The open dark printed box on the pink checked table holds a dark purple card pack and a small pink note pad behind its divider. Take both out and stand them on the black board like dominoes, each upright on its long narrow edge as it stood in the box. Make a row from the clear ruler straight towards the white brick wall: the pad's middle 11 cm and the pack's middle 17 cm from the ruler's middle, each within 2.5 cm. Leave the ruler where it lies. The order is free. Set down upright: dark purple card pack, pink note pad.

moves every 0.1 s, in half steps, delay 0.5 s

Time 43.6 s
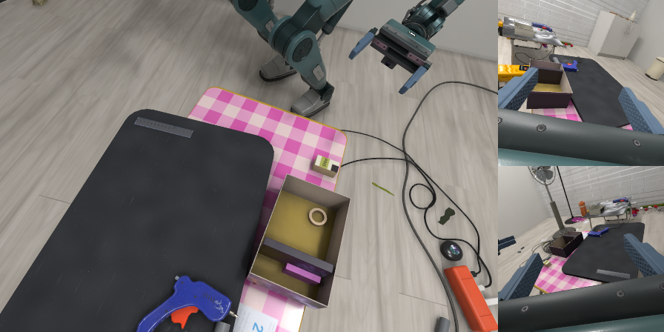C560 R454562428526508404403503475110e492535531 L571587354434507426425490566110e632512400

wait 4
Re500506504 Le505500497
hold
Re499512507 Le507502497
R500498500 L500498500
Re499514507 Le510502497
Re499516507 Le512502497
R500500500e499518507 Le511504495
Re497516508 Le511502495
Re497518508 Le511504495
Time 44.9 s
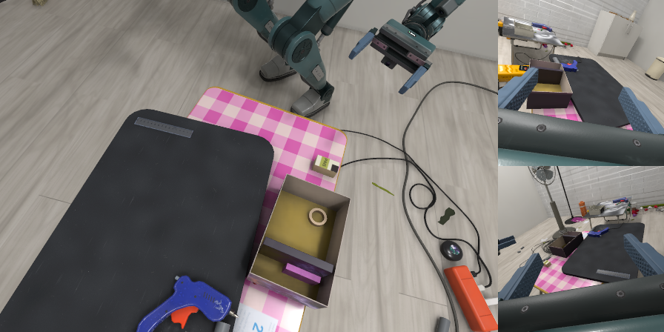C560 R454562428526508404403503475110e492536532 L570587354434507426425490566110e633512400

Re497520508 Le511504495
Re497520508 Le511504495
Re495520509 Le510504493
Re495522509 Le510504493
Re494522510 Le512506492
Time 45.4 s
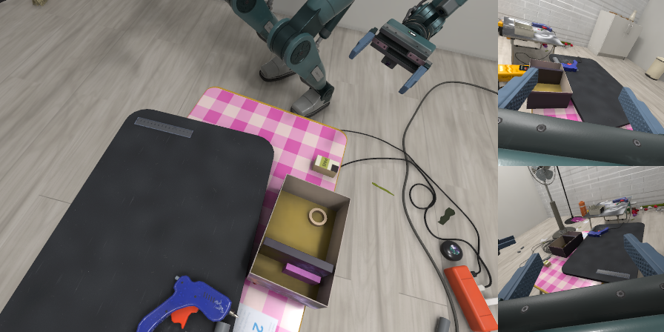C560 R454562428526508404403503475110e491540534 L571586354434507426425490566110e636513399

Re494524510 L498498501e512506492
Re494524510 Le510504493
Re494524510 Le510506493
Re493524508 Le509506491
Re493524508 Le509506491
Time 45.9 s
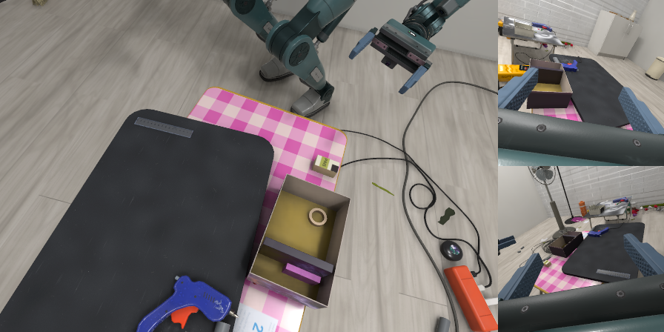C560 R454562428526508404403503475110e490546536 L571587354434507425425490566110e639514397

Re493524508 Le509504491
Re493524508 Le506506490
R501500502e493524508 Le506506490
Re490524507 Le506506490
Re490524507 Le505504487
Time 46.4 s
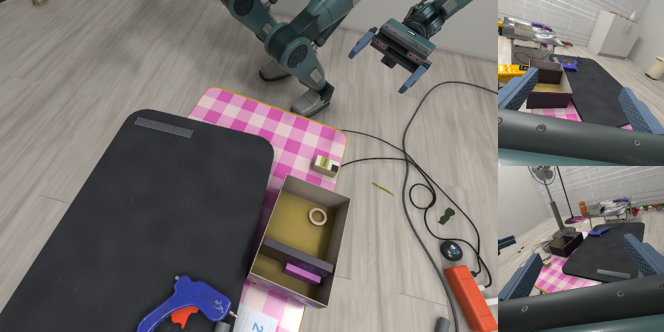C560 R454562428525508404403503475110e488552539 L571586354434508425425490566110e641515395

Re489522505 L496500500e489500454
Re491522504 Le473496424
R502500499e491522504 Le468496424
Re491520504 Le469500439
Re491518504 Le471502448
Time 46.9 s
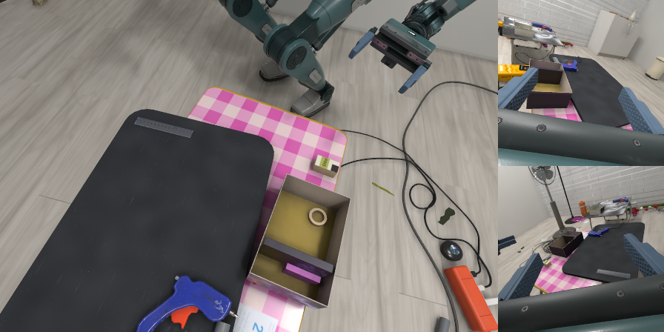C560 R454562428525508404403503475110e486559541 L571586354434508425425490565110e643516393

Re490518503 L500500500e471502454
R500502500e492518502 Le473504462
Re492516502 Le476504467
Re492516502 Le477506471
Re492514502 Le479506475
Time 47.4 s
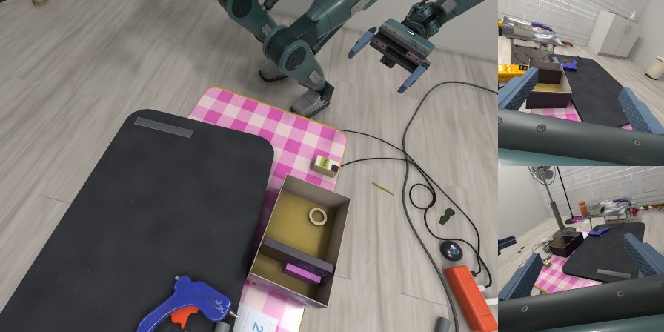C560 R454562428525508404403503475110e484564542 L570586354434508425425491565110e638516377

Re494512501 Le481506478
Re494512501 Le482506482
L498500501499502503500e486504485
Le490504489
L500502500500500500500e489504490
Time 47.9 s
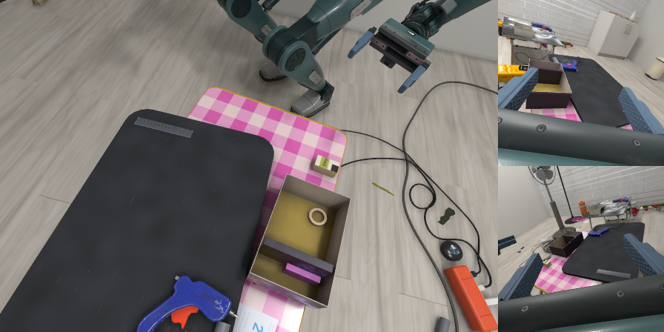C560 R454562428525508404403503475110e482569543 L571586354434508425425491565110e630517367

Le491502491
R500502500
L500500500
hold
hold
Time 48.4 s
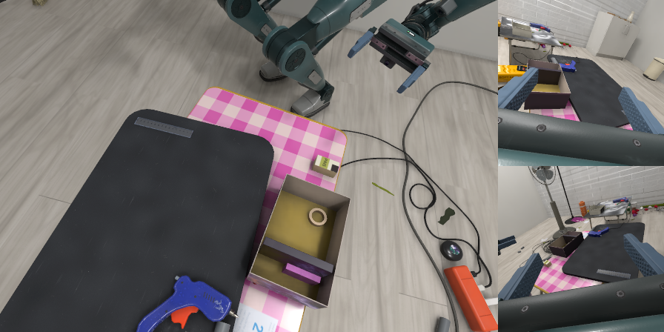C560 R454562428525508404403502475110e480572544 L571586354433507426426490566110e626518362

L500502500
R500510500e499510498 L500510500e497510499
R500526500e497526499 L500524500e496526497
R500540500e500540500 L500540500e499540498
R500548500e502544499 L500548500e504548505
R500550500e504544498 L500550500e508548507
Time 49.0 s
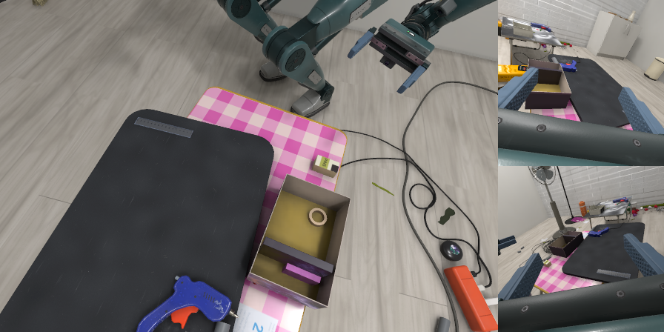C560 R454562428525508404403502475110e480573544 L571586354434507426425491566110e624518361

R500544500e500542500 L500544500e504544503
R500530500e496538500 L500530500e490534489
hold
hold
L500500500
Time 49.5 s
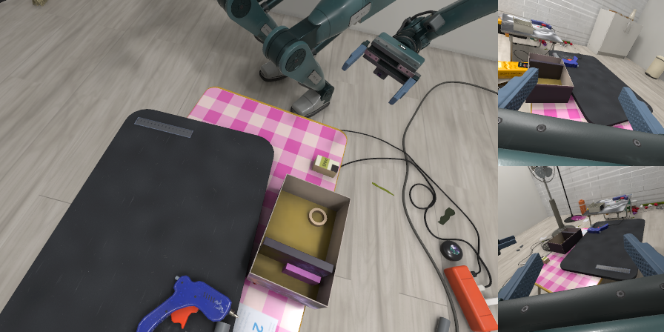C560 R454571428525508404403502475110e480580544 L571596354434507426425490566110e625525361

hold
hold
L494500483503498501500
L489498463508496503500
L485498450519492507500
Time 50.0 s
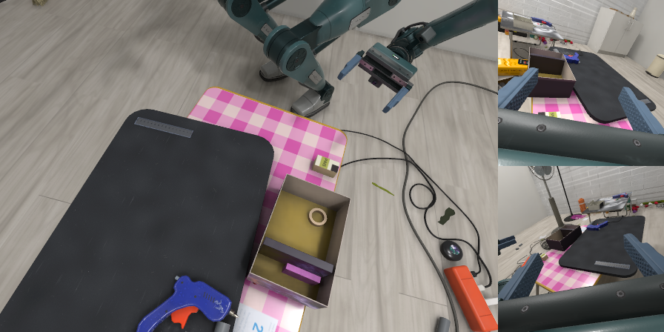C560 R454576428525508404403502475110e479587544 L571601354434507426425491566110e624532360

L486498447527488509500e439464456
Re502500499 L486498447532486511500e446458466
L487500451532484511479e457454479
L488500452534484510500e456450481
L489502454534484510500
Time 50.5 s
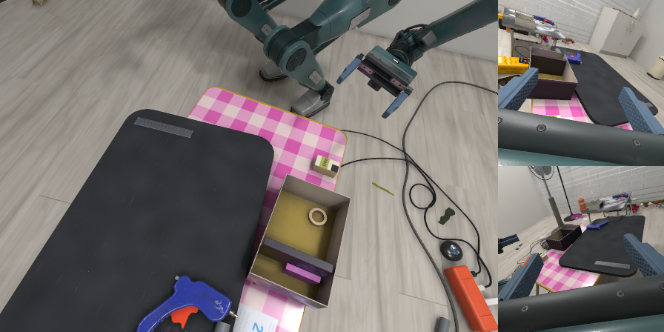C560 R454576428525508404403503475110e480587544 L569600349435509425424487564110e621530358

L489502454534484510500
L487502455534484510500
L486502456535484512500
L486504458535484512500
L488504457532484511500
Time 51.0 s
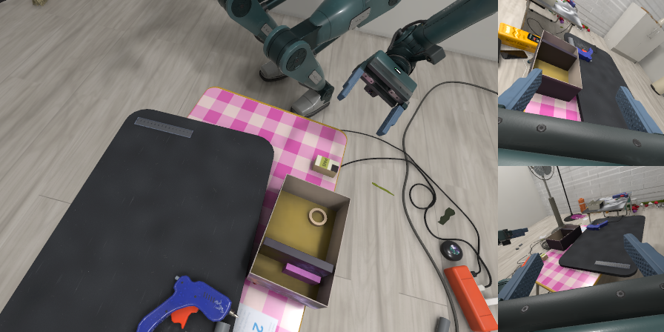C560 R454576428525508404403503475110e480587544 L566600336444526422419463546096e607519350

L486504458532484511500
L486504456534486510500
L486504458534486510500e477460509
L486504458534484510500e482468509
L485506459534484510500e493476508
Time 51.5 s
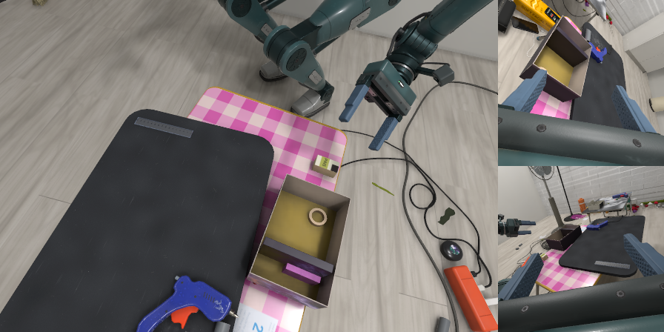C560 R454576428525508404403503475110e480587544 L562601324451545425420444519089e596505348

L485506459534484510500e504484509
L486508460534484510500e514492507
L486508460535484512500e525502506
L486508460533486513500
L484510461532486511500
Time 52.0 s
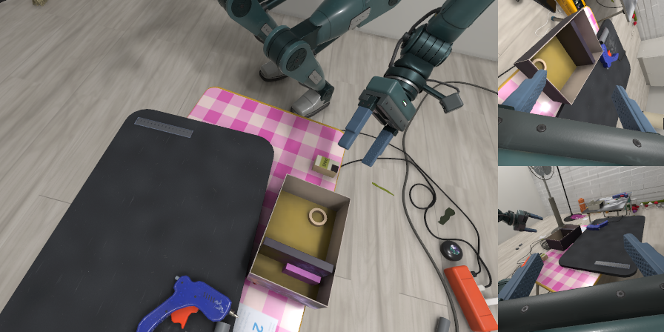C560 R454576428525508404403503475110e480587544 L559602312456561434425434488089e591494350

L484510461534484510500
L484512461534484510500
L484514461534484510500
L483516464534484510500
L482518467534486510500
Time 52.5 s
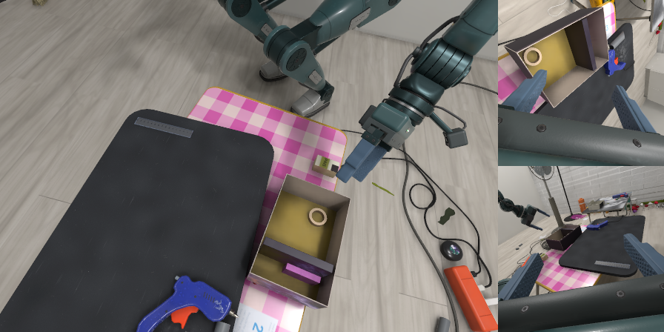C560 R454576428525508404403503475110e480587544 L555604301457575449437435458089e596494352

L478520468533486513500
L484524468532484511500e522656514
L491534467528484509500e495672518
L480542467527486509500e452648512
L477548480520492506500e436598502
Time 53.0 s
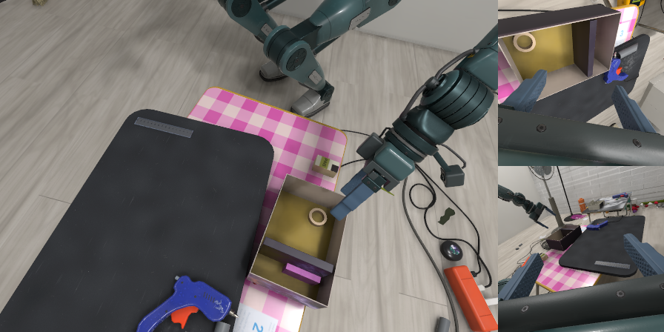C560 R454576428525508404403503475110e480587544 L550608292455583466449445433089e610510352

L479546488510496502500e444558498
L488532493
L496514495
L499502498
hold
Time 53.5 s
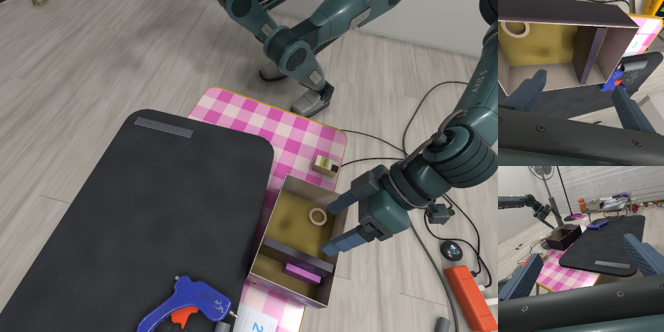C560 R454576428525508404403503475110e480587544 L545615283450585483464462415089e609547354

hold
L497508499
L493520499503500501500
L488536499
L485548496502502499500
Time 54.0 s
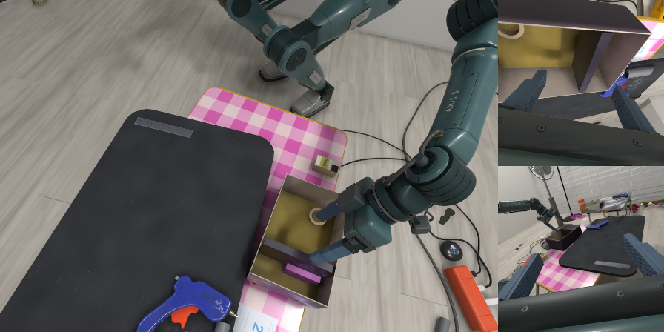C560 R454576428525508404403503475110e480587544 L542622281450585486466466412089e601555354

L485548496
L486542498
L490534498
L492528497
L495516498
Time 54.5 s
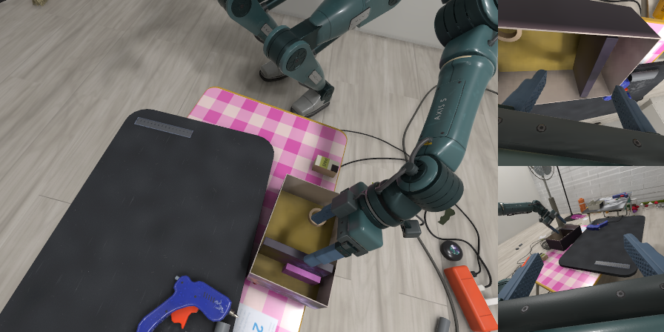C560 R454576428525508404403503475110e480587544 L540626281449585487466467412089e597557354

L497506499502500499500
hold
hold
L501500502500500500460
L500500500500500500460
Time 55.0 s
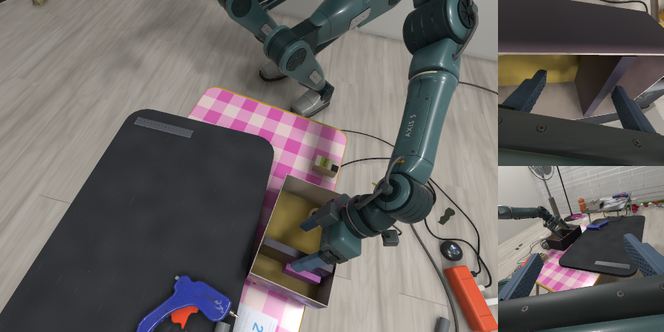C560 R454576428525508404403503475110e480587544 L537636280450585488465467412089e585562354

L502500499500500500460
L500500500500500500460
L500500500500500500460
L500500500500500500460
L500500500500500500460
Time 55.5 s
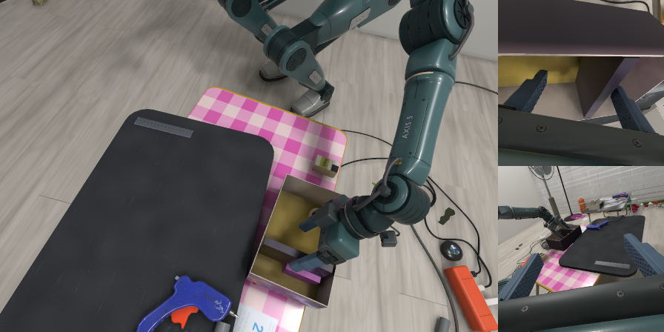C560 R454576428525508404403503475110e480587544 L537637280450586489465468412082e583562354

hold
hold
hold
hold
hold
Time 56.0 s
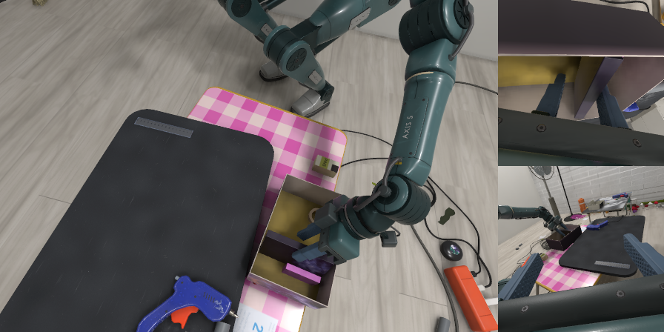C560 R454576428525508404403503475110e480587544 L537637280450586489465468412037e583562353

L500502500500500500495
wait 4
L500488500
L500470500
L500450500
L500438500
L500428500500498500500
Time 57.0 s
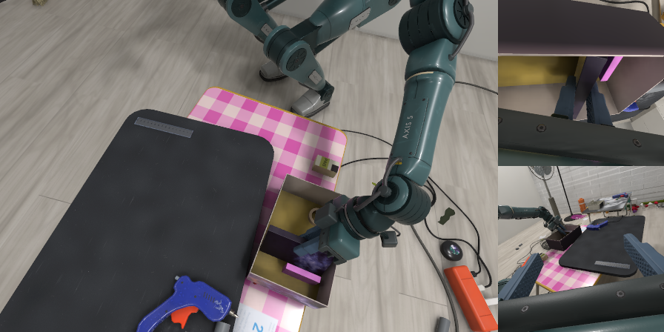C560 R454576428525508404403503475110e480587544 L537637280450586488465468412016e583562353

L497422499
L496422500500498500500
L490426503501496502500
L464446517501496502500
L433470532502496499500
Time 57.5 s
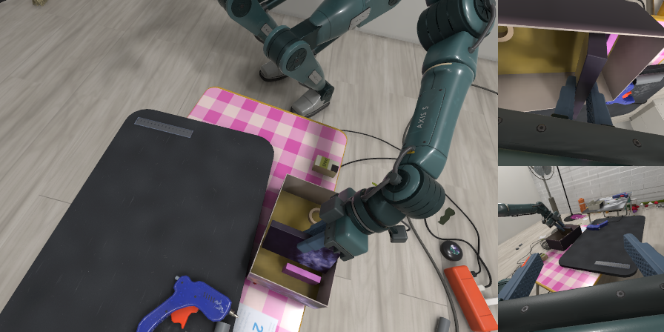C560 R454576428525508404403503475110e480587544 L537628280450586488465468412016e591559353

L409490541502496499500
L400500546501496502500
L400508546501494502500e458532500
L400510546502494499500
L400514546502494499500
